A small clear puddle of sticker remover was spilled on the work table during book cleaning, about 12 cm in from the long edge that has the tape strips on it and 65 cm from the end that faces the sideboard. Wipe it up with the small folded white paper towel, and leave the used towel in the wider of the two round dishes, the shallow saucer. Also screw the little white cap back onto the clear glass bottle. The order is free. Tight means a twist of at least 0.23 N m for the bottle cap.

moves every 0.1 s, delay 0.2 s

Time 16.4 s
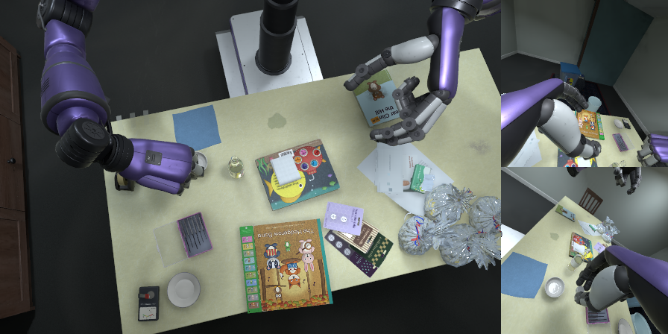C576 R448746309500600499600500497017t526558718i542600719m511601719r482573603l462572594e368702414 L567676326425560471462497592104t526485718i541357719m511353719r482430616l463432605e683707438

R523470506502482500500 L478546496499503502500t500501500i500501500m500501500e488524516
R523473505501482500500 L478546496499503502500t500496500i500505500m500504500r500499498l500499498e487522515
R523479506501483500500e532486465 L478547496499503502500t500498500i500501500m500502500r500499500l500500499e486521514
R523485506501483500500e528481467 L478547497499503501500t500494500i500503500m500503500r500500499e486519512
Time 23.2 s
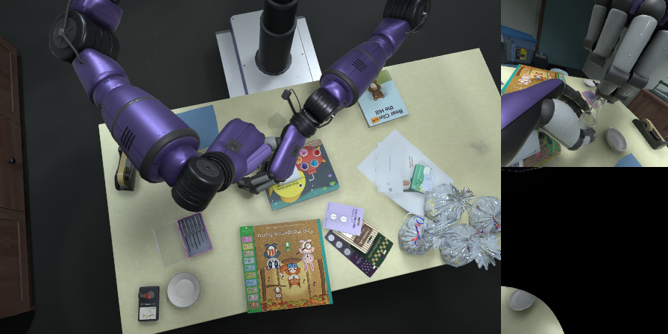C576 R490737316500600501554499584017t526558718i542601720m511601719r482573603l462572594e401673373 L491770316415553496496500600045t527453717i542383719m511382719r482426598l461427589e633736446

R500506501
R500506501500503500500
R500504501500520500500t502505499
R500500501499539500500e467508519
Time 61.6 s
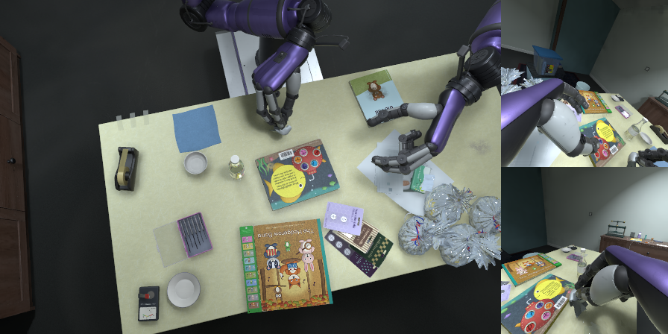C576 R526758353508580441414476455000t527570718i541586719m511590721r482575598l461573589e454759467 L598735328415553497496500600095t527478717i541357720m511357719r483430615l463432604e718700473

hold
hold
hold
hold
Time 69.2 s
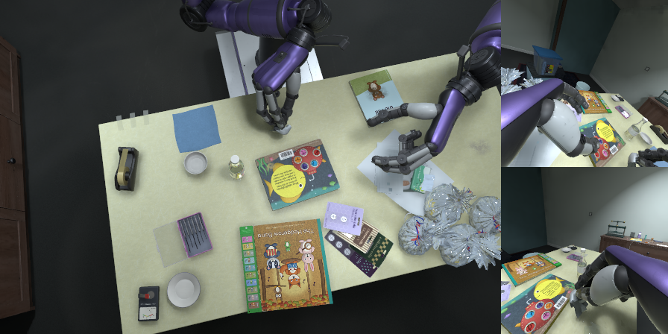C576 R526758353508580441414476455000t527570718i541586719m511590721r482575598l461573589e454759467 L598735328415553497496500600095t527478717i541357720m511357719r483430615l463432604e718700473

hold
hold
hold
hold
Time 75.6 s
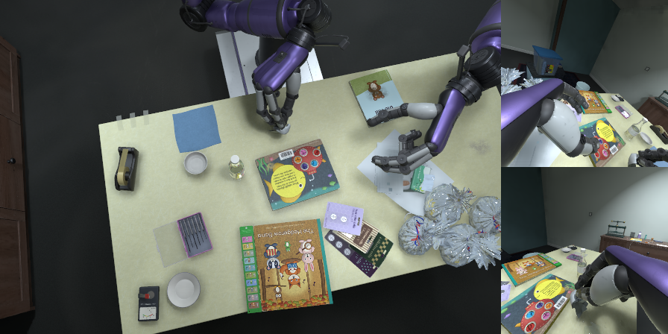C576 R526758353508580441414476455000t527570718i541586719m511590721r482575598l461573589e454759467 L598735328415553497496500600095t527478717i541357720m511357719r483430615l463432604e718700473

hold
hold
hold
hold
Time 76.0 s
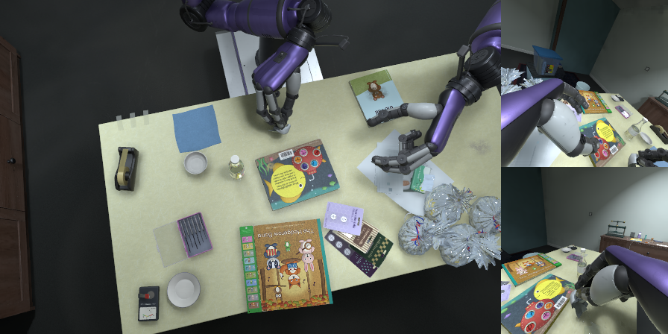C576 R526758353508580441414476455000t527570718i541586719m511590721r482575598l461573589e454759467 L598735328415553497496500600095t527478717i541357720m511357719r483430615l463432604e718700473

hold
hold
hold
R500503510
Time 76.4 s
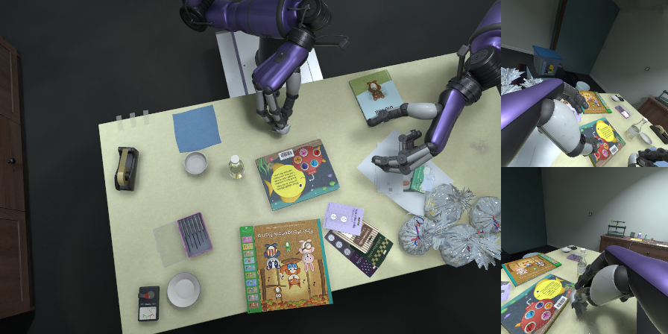C576 R526758353508580441414476455000t527570718i541586719m511590721r482575598l461573589e454759467 L598735328415553497496500600095t527478717i541357720m511357719r483430615l463432604e718700473

R500507520501500500500e506502520
R500511532e508503536
R500514539500500501500
R500517544500501501500
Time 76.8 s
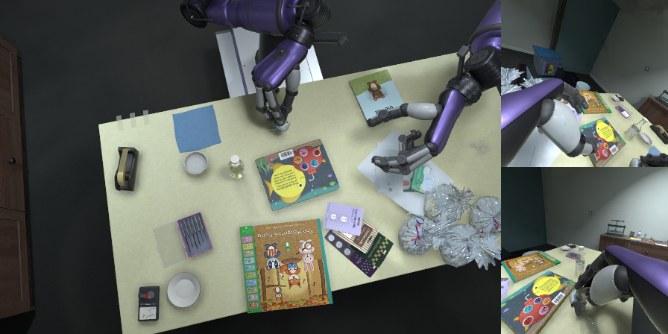C576 R526760359508581442414477455000t527570718i541586719m511590721r482575598l461573589e455760471 L597735328415553497496500600095t527478717i541357720m511357719r483430615l463432604e718700473

R499519545501501501500
R501521539e502498536
R502524529e506497534
R503525513501501501500
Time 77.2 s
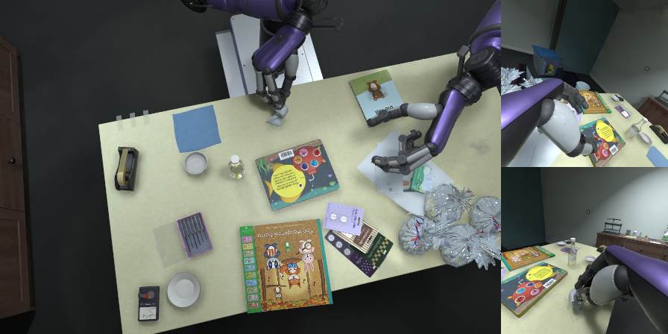C576 R526767377507582443414476455000t527570718i541586719m511590721r482575598l461573589e452760488 L598735328415553497496500600095t527478717i541357720m511357719r483430615l463432604e718700473

R503524499
R503520491
R504517490
R505510489
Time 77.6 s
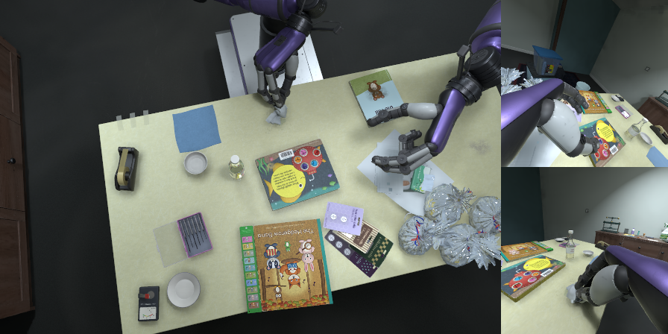C576 R528778380506582443414475456000t527570718i541586719m511590721r482575598l461573589e452760499 L598735328415553497496500600095t527478717i541357720m511357719r483430615l463432604e718700473

R506505486
R505501485e510501480
R504500486
R501499485
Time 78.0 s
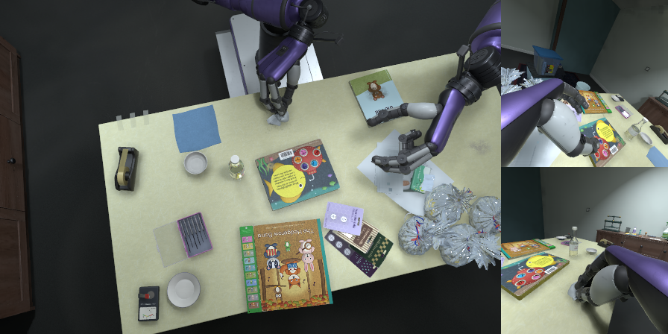C576 R530783374506582443414475456000t527570718i541586719m511590721r482575598l461573589e455760496 L598735328415553496496500600095t527478717i541357720m511357719r483430615l463432604e718700473

R498499484t501516495i498495498m499490495
R493499487t501518494i498494498m499489495
R491499492t501516495m499490495
R490499500t501518494m499489495
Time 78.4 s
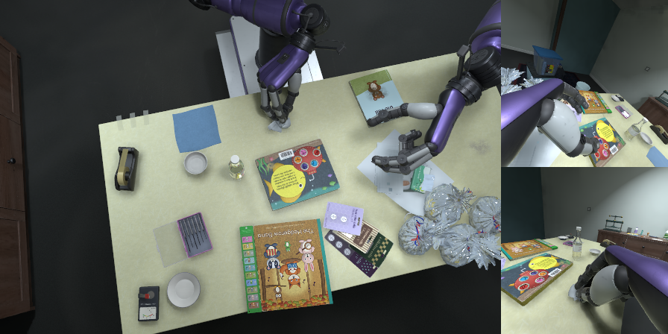C576 R530783368506582444414476456000t527570718i541586719m511590721r482575598l461573589e457760491 L598735328415553496496500600095t527478717i541357720m511357719r483430615l463432604e718700473

R489499506t501519493i498493497
R491499512t501516495i498494498m499490495e492501500
R494499517t501515495i498495498m499491495e495500501
R499500519t501516495m499490495
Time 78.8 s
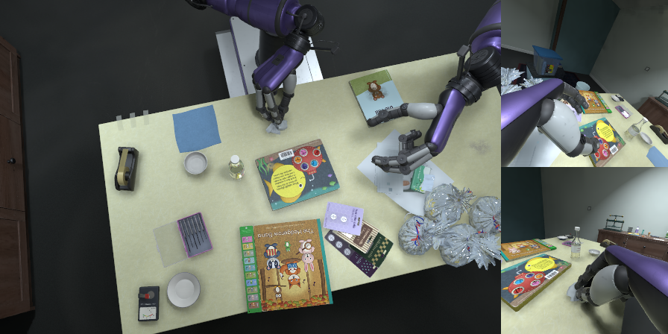C576 R526783368507582444414476455000t527570718i541585719m512590721r482575598l461573589e453760492 L598735328415553497496500600095t527478717i541357720m511357719r483430615l463432604e718700473

R503500517t501518494i498494497m499489495
R507500513t501519493i498493497
R510500509
R511500502t501516495i498494498m498490495
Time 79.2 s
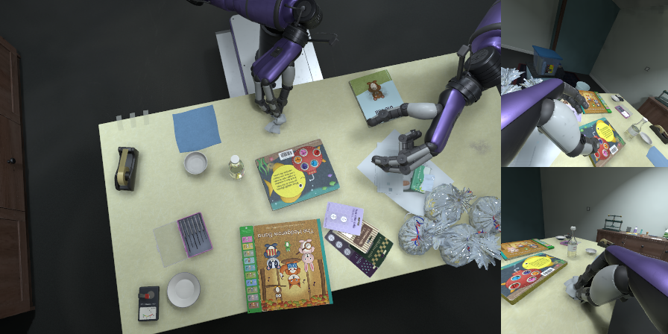C576 R525783374507582443414476455000t527570718i541586719m512590721r482575598l461573589e450760496 L598735328415553497496500600095t527478717i541357720m511357719r483430615l463432604e718700473

R511499495t500511497i499497499m499493496
R508499488m499493497
R505499485
R501499483t500512496m499492496e506501479
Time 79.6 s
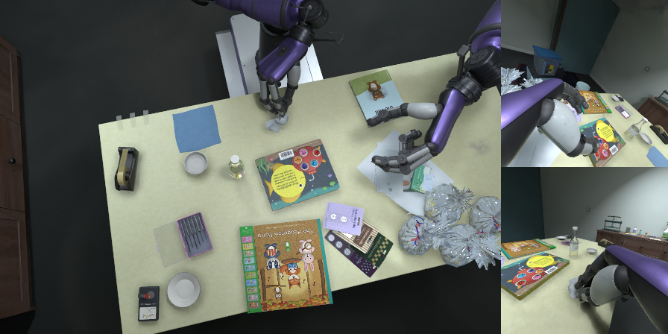C576 R530783374506582443414475456000t527570718i541586719m511590721r482575598l461573589e455760496 L598735328415553496496500600095t527478717i541357720m511357719r483430615l463432604e718700473

R497499484t500511497m499493497
R492499487t500512496m499492496
R489499492t501514496i498495498m499491496
R488499500t501516495i498494498m499491495
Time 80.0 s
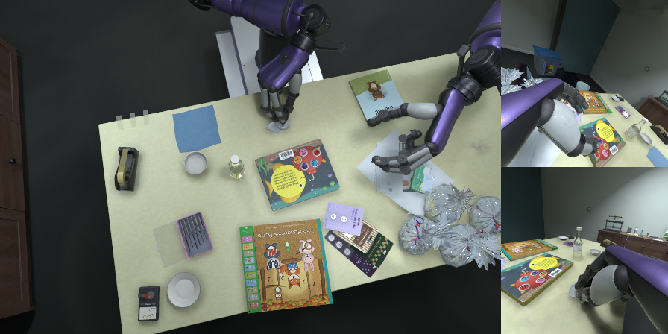C576 R530783367506582444414476456000t527570718i541586719m511590721r482575598l461573589e457760490 L598735328415553496496500600095t527478717i541357720m511357719r483430615l463432604e718700473

R488499506t501514495i499495498
R490499512t501516495i499494498
R493500517t501517494m499490495
R498500519t501519494i497493498m499489495e499500503
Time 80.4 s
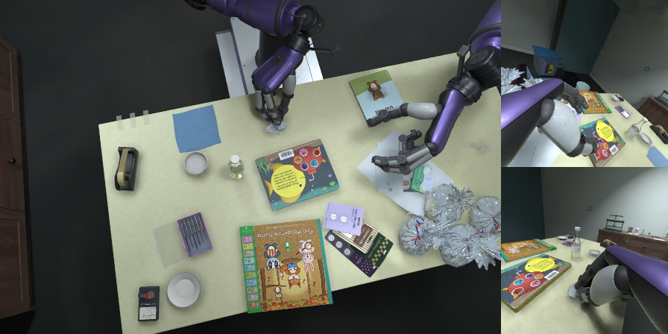C576 R525782367507582444414476455000t527570718i542586719m511590720r482575598l461573589e453760491 L598735328415553497496500600095t527478717i541357720m511357719r483430615l463432604e718700473

R503499517i497493497e504501500
R508500513e511501498
R512500509e515500496
R514500502t501516495i499494498m500490495
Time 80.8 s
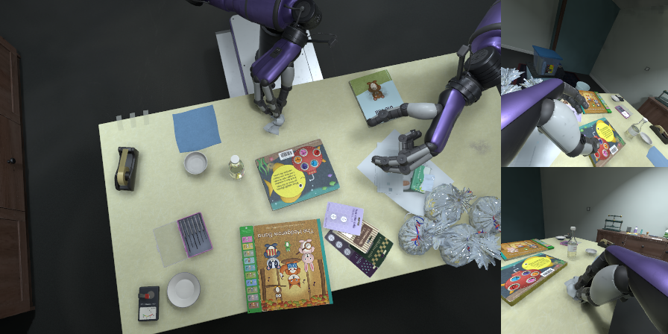C576 R525782374507582443414476455000t526570718i541586719m510590721r482575598l461573589e450760496 L597735328415553497496500600095t527478717i541357720m511357719r483430615l463432604e718700473

R513500495t501511497i499497499m500492497
R509500489t501513496i499496498m500492496
R506499485t500511496
R501499483t501513496
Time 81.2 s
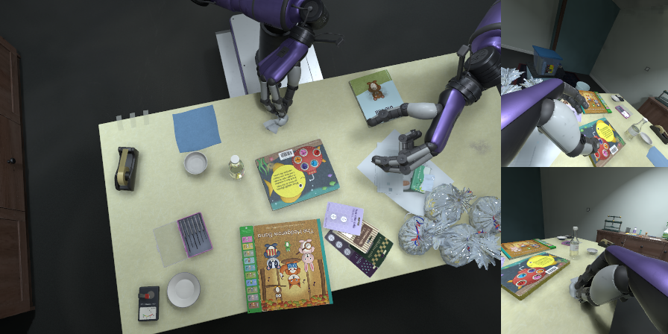C576 R531783374506582443414475456000t527570718i541586719m511590721r482575598l461573589e455760495 L598735328415553496496500600095t527478717i541357720m511357719r483430615l463432604e718700473

R496499483t501515495i498494498m499491495
R491498487t501517495m499490495
R488499493t501515495m499491495e492501488
R487499500t501516495m499490495
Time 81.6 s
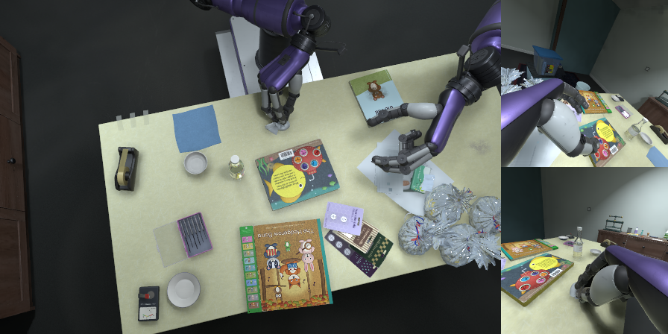C576 R530783366506582444414476456000t527570718i541586719m512590721r482575598l461573589e458760491 L598735328415553496496500600095t527478717i541357720m511357719r483430615l463432604e718700473

R486499506t500515495
R490499512t500513496i499495498m499491496
R493499516t500514495
R498500518t501516495i498494498m498490495
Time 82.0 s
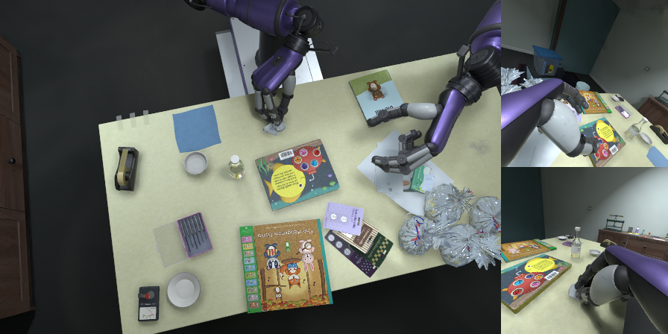C576 R525783367507582444414476455000t527570718i541586719m512591721r482575598l461573589e453760491 L598735328415553497496500600095t527478717i541357720m511357719r483430615l463432604e718700473

R504500517t501518494i497493498m498489495
R509500513t501519494
R512500508i498493497e514501492
R513500501
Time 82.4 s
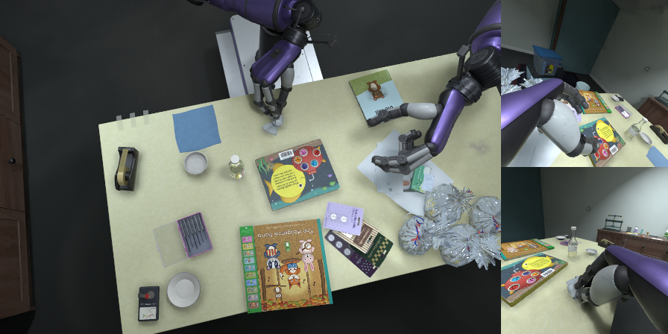C576 R525783374507582443414476455000t526570718i541586719m511590721r482575598l461573589e451760496 L597735328415553497496500600095t527478717i541357720m511357719r483430615l463432604e718700473

R513500495t501517494
R510499490t501515495i498495498m500491495
R506499487t501514496m500491496
R501499484501499499500t501516495m500491495
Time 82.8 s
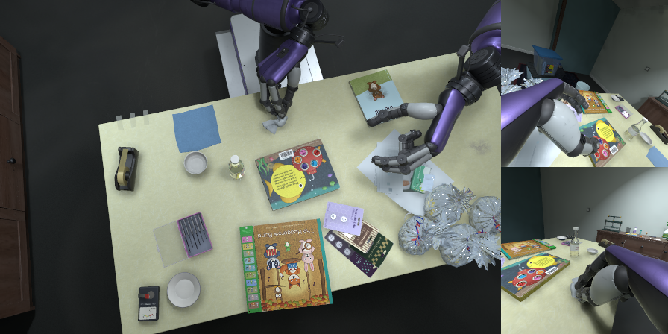C576 R531783373506582443414475456000t526570718i541586719m511590721r482575598l461573589e455760495 L598735328415553496496500600095t527478717i541357720m511357719r483430615l463432604e718700473

R496499485t501517495i498494498m499490495
R491499489t501519493i498493497m499489494
R489499494
R487499500e491501492
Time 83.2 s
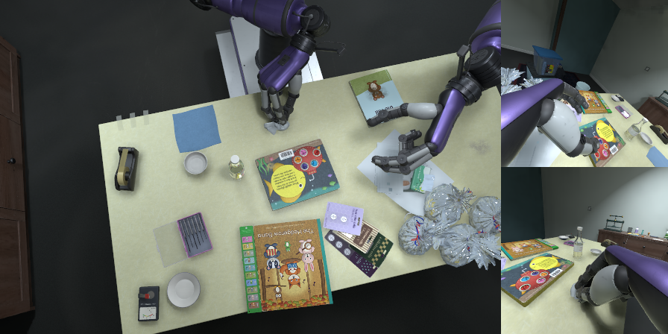C576 R530783366506583444414476455000t527570718i541587719m512590721r482575598l461573589e458760491 L598735328415553496496500600095t527478717i541357720m511357719r483430615l463432604e718700473

R487499505t500513496i499495498m499491496
R490499511t500509497i499497499m499493497
R494499514t500510497
R497499510t500512496i499496498m499492496
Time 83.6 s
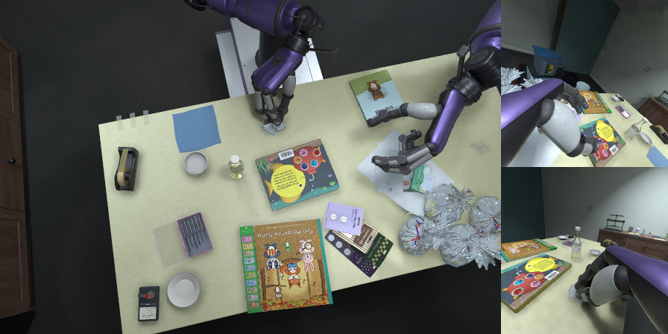C576 R525783366507583444414477455000t527570718i541586719m512590721r482575598l461573589e453760491 L598735328415553497496500600095t527478717i541357720m511357719r483430615l463432604e718700473

Rt500514496i499494498m499491496
Rt501516495i498494498
R500500501t500510497i499496499m499493497
Ri499497499
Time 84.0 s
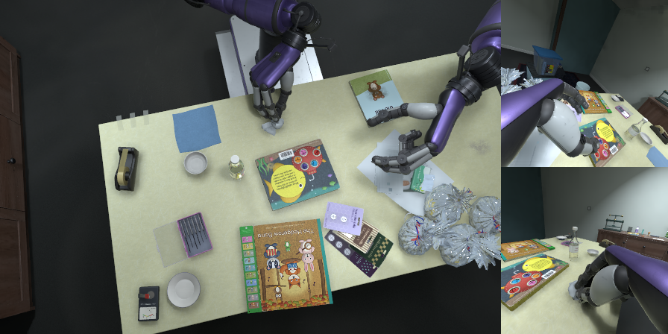C576 R524782370507582444414476455000t527570718i542587719m512590721r482575598l461573589e451760494 L598735328415553496496500600095t527478717i541357720m511357719r483430615l463432604e718700473

hold
hold
R502499507
R505499513
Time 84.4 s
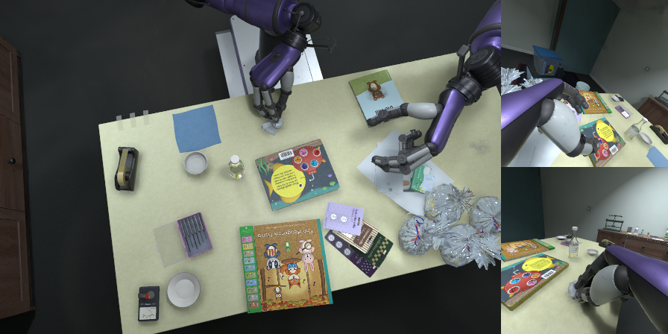C576 R524783370507582444414476455000t527570718i542587719m512590721r482575598l461573589e451760494 L598735328415553496496500600095t527478717i541357720m511357719r483430615l463432604e718700473

R508499513
R510500508
R511500501t500512496i498495498m499492496e514500488
R512500496500500500500t500511497i499496499m499493497
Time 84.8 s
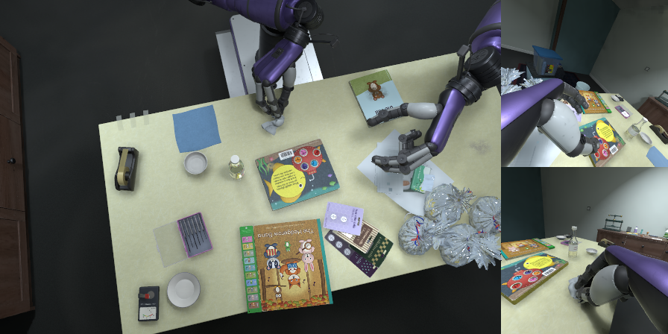C576 R527782374507582444414476455000t527570718i542587719m512590721r482575598l461573589e452760496 L598735328415553497496500600095t527478717i541357720m511357719r483430615l463432604e718700473

R509499491
R505499488t500510497i499497499
R500499486t500511496i498496498m499492496
R496499487t500513496i498496498
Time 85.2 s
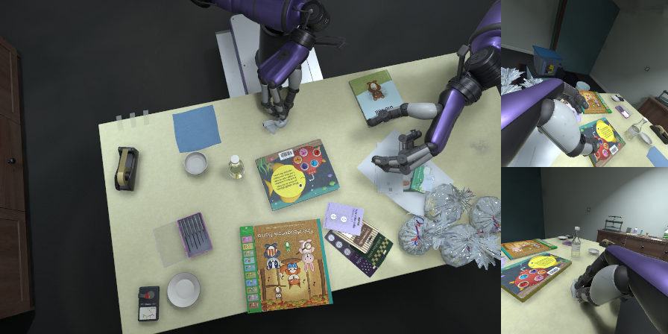C576 R531783372506582443414475456000t527570718i542587720m511590721r482575598l461573589e457760493 L598735328415553496496500600095t527478717i541357720m511357719r483430615l463432604e718700473

R493499490t501516495i499496498m499491495
R490499494t501514496i499498499m499493496
R488499500t501513496i500499499
R489499506t501511497m500494497
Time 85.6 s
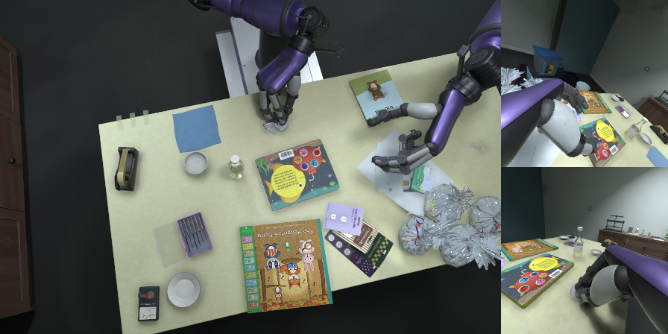C576 R529783366506583444414476455000t526569718i541584718m511589720r482575598l461573589e457760490 L598735328415553496496500600095t527478717i541357720m511357719r483430615l463432604e718700473

R492499510t501512497e494501498
R495500513t501514496i499498499m500493496e496501498
R499500513t501516495m499492496
R503499512t501517495i499497499
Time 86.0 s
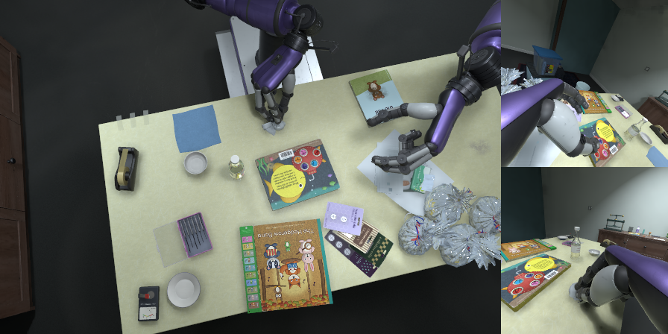C576 R525782368507582444414477455000t527568719i541584718m512589720r482575598l461573589e453760492 L598735328415553497496500600095t527478717i541357720m511357719r483430615l463432604e718700473

R507499510t501519494i499496498m499491495
R509500507t501517495
R510500501t501515495i499497499m499492496
R510499496t501511497i499500500m499494497
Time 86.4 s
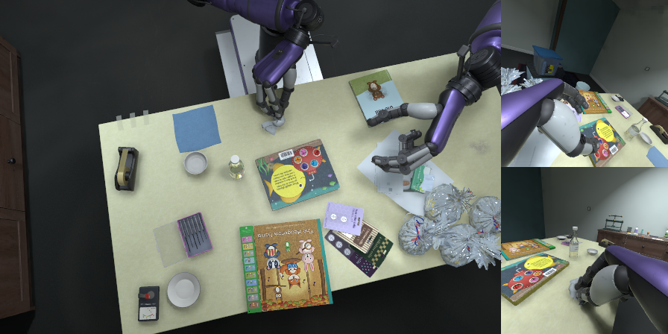C576 R527782373507582444414476455000t526569718i541584718m511589720r482575598l461573589e452760495 L598735328415553497496500600095t527478717i541357720m511357719r483430615l463432604e718700473

R508499492
R504497491i499499499
R501485494t501513496i500497499m499493496e504501479
R499472497499499499500t501515495m499492496e501501474
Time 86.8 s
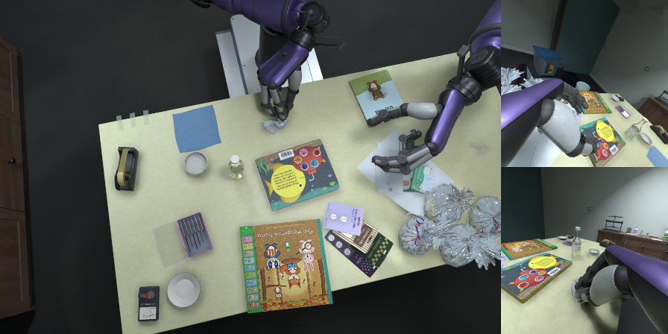C576 R531782370506582443414476456000t526569719i540585719m511589721r482575598l461573589e457760493 L598735328415553496496500600095t527478717i541357720m511357719r483430615l463432604e718700473

R496463489t501517494i499496498e505500473
R493463479499499499500t502518494i498495498m499491495e509500472
R492466472t502520494m499490495e510499470
R491471472498500499500e509499470
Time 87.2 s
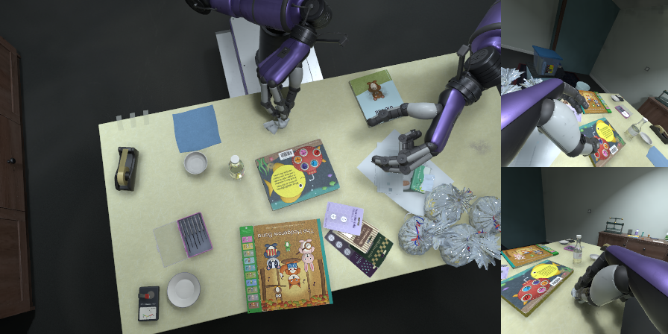C576 R530770366507582443414476455000t526569718i541584718m511589720r482575598l461573589e457760486 L598735328415553496496500600095t527478717i541357720m511357719r483430615l463432604e718700473

R493476478t502518494i499497498m500491495
R495484486t502519494i499496498
R497491493t502520494i499495498m499490495
Rt502520493m499490495
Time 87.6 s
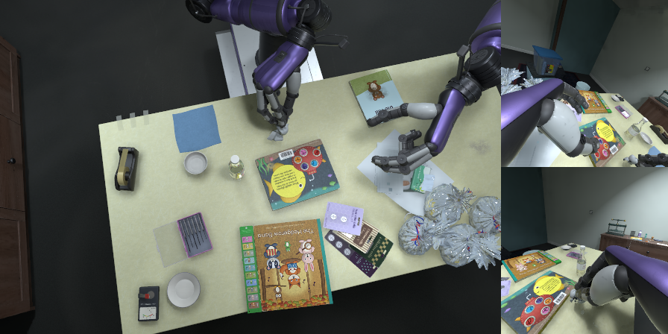C576 R527759355509581443414477455000t526569718i541584718m511589720r482575598l461573589e459760477 L597735328415553497496500600095t527478717i541357720m511357719r483430615l463432604e718700473

hold
Rt501515495i499498499m500492496
R500499501t501511497i499500500m499494497
hold
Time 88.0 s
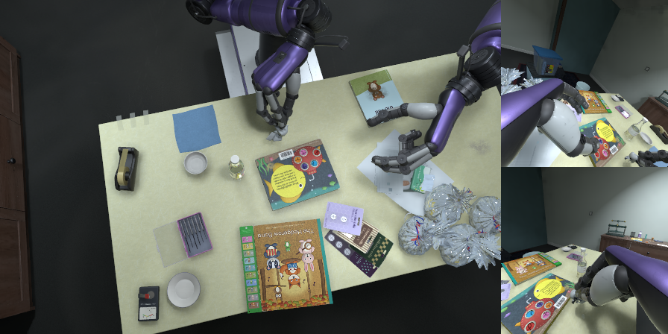C576 R526758353508581442414476455000t526569718i541583718m511589720r482575598l461573589e460760475 L598735328415553497496500600095t527478717i541357720m511357719r483430615l463432604e718700473

hold
Rt501511497m500494497
hold
hold
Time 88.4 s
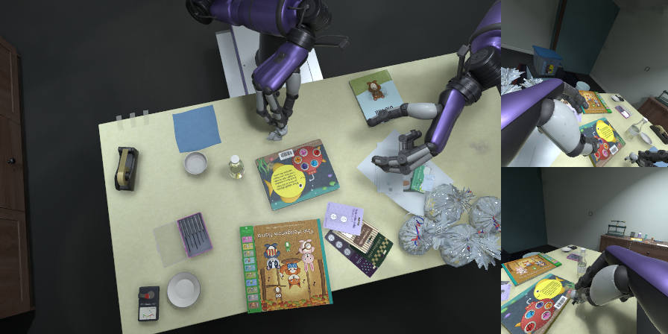C576 R526758353508581441414476455000t526569718i541584719m511589720r482575598l461573589e460760475 L598735328415553497496500600095t527478717i541357720m511357719r483430615l463432604e718700473

hold
hold
hold
hold
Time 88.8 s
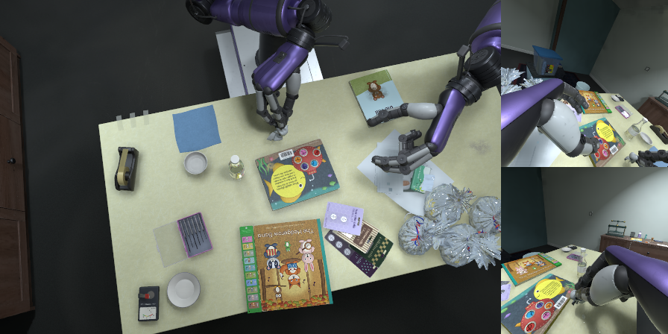C576 R526758353508581441414476455000t526569719i541584719m511589720r482575598l461573589e460760475 L598735328415553497496500600095t527478717i541357720m511357719r483430615l463432604e718700473

hold
hold
hold
hold
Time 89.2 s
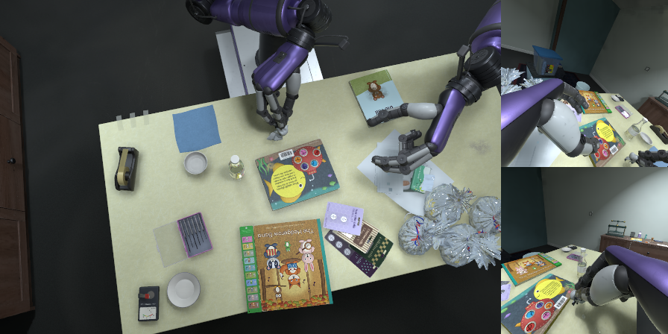C576 R526758353508581441414476455000t526569719i541584719m511589720r482575598l461573589e460760475 L598735328415553497496500600095t527478717i541357720m511357719r483430615l463432604e718700473

hold
hold
hold
hold
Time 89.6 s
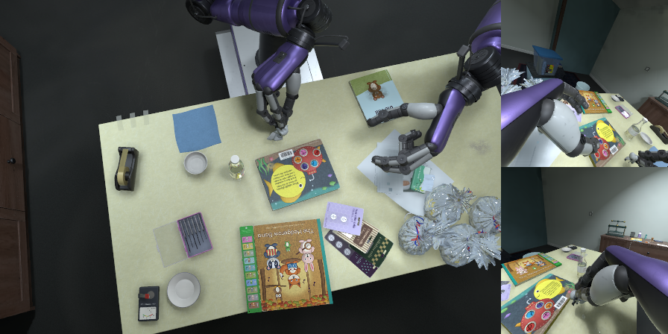C576 R526758353508581441414476455000t526569719i541584719m511589720r482575598l461573589e460760475 L598735328415553497496500600095t527478717i541357720m511357719r483430615l463432604e718700473

hold
hold
hold
hold
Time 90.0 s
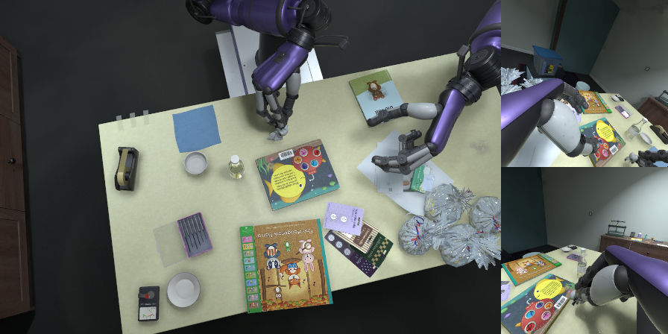C576 R526758353508581441414476455000t526569719i541584719m511589720r482575598l461573589e460760475 L598735328415553497496500600095t527478717i541357720m511357719r483430615l463432604e718700473

hold
hold
hold
hold
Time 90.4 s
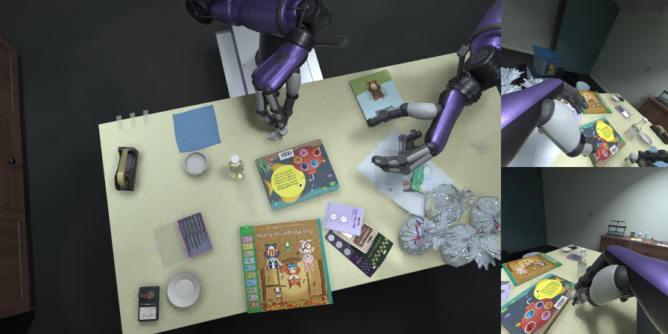C576 R526758353508581441414476455000t526569719i541584719m511589720r482575598l461573589e460760475 L598735328415553497496500600095t527478717i541357720m511357719r483430615l463432604e718700473

hold
hold
hold
hold
